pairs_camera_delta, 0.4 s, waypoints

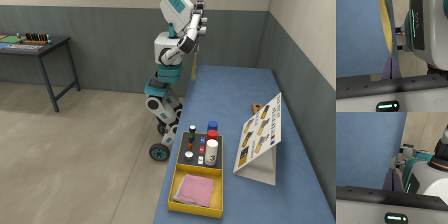R 205 -461 1689, 4 75 66, -98 -9 15, 2. L 248 -604 1895, 0 89 46, -99 -8 15, 2. Base. Camera 888, -1 -82 -57

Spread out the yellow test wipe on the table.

R: position x=-2 y=+13 z=+8 rotation rx=+0.0 ry=-0.1 rz=+0.1 grip=-2 | L: position x=-1 y=+12 z=+10 rotation rx=+0.0 ry=+0.0 rz=+0.1 grip=-2 | base forward=+0 left=+0 turn_left=+0.0
